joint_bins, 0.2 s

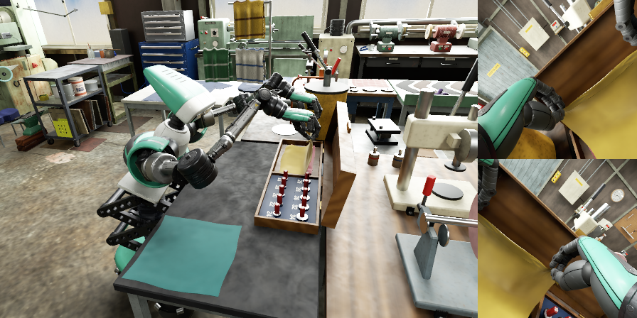R joints 136 38 -77 94 58 -80 52, 704 -121 160, 39 -4 -92, 92 3 39, 0, tips 15 44 122, 23 56 125, 6 55 124, -10 43 56, -22 42 51. L joints 126 31 -65 87 55 -77 40, 724 72 154, 39 -4 -92, -90 21 -39, 0, tips 17 -44 122, 23 -57 125, 5 -54 123, -10 -43 56, -22 -41 51. Torso joints 41. Base. Camera 629 -1124 606, -16 87 -47, 99 16 -3

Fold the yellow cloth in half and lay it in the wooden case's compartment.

122 129 125 128 119 136 131 0 128 128 128 128 128 128 128 128 128 128 128 128 128 128 128 123 127 125 126 120 137 129 1 128 128 128 128 128 128 128 128 128 128 128 128 128 128 128 128 128 128 128
